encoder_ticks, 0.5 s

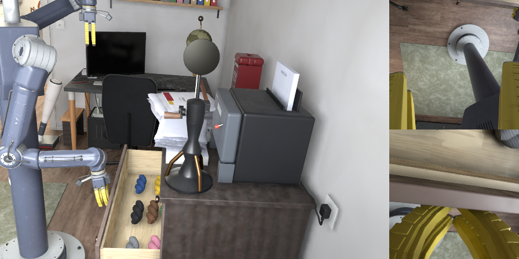R joints -20 -9 28 114 144 99 153, 234 -401 146, 8 -20 -98, -54 -83 12, 0. L joints 112 17 -75 119 -101 120 -137, 365 6 818, 0 0 -100, -39 -92 0, 110. Camera -368 -1643 1133, 62 68 -39, 76 -64 9
1817,1948,2367,3344,3688,3174,3791,0,3327,2243,1198,3403,893,3418,485,110

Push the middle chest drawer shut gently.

1902,1958,2422,3277,3717,3088,3766,0,3327,2243,1197,3402,893,3418,483,110
